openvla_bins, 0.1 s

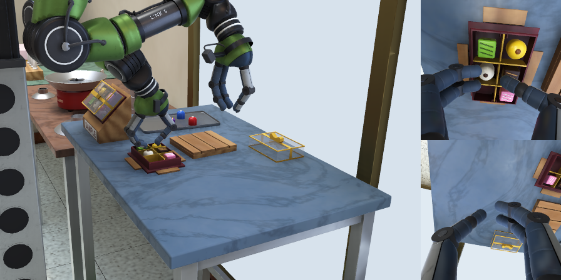R 47 -81 1084, -2 94 34, -75 -24 62, 12, tips 0 -15 145, 12 14 147, -12 14 147. L -157 16 1278, -7 95 32, 88 -10 47, 24, tips 0 21 129, 12 -20 131, -12 -20 131. Base. Camera 490, 2 -94 -34

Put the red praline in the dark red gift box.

128 128 128 128 128 128 25 128 128 128 128 128 128 128 128 128 135 119 147 128 126 127 50 128 128 128 128 128 128 128 128 128 128 128 128
